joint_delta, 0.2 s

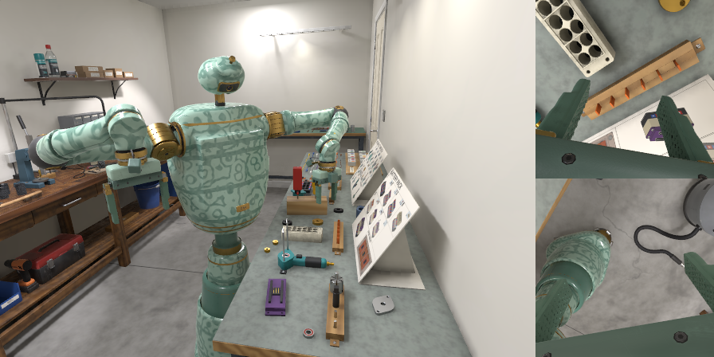R joints 144 86 -122 121 149 -130 83, 328 -413 325, 0 1 -100, 0 -100 -1, 110. L joints 109 73 -122 137 105 -87 82, 307 290 160, 1 -2 -100, 14 99 -2, 66. Torso joints 415. Base. Camera 1080 -610 613, -75 59 -29, 63 78 -4

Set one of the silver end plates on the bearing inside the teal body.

R500499500500500500500500 L494598498460501479392503 B500500500
